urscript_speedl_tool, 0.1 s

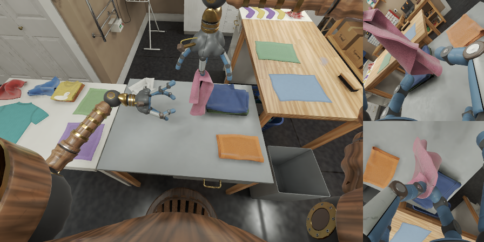R 95 446 529, 0 100 0, 31 0 95, 0, tips 0 -4 177, 116 0 177, 9 14 178, -115 0 177. L -47 599 471, 98 18 2, 3 0 -100, 60, tips 0 40 179, 143 0 160, 0 -39 179, -144 0 159. Base. Head 5 58. Camera 1672, 0 85 53, 100 0 0

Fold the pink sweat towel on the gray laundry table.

speedl(in_tool([-0.001, -0.004, 0.000, 0.00, 0.00, -0.13]), a=5) # right
rq_move(255) # right
set_thumb([0.000, 0.000, 0.000]) # right
set_index([0.000, 0.000, 0.000]) # right
set_middle([0.000, 0.000, 0.000]) # right
set_ring([0.000, 0.000, 0.000]) # right
speedl(in_tool([0.013, 0.003, 0.028, -0.15, 0.02, 0.00]), a=5) # left
rq_move(177) # left
set_thumb([0.000, 0.000, 0.000]) # left
set_index([0.000, 0.000, 0.000]) # left
set_middle([0.000, 0.000, 0.000]) # left
set_ring([0.000, 0.000, 0.000]) # left
set_base([0.000, 0.000, 0.00])
set_head([0.00, 0.00])
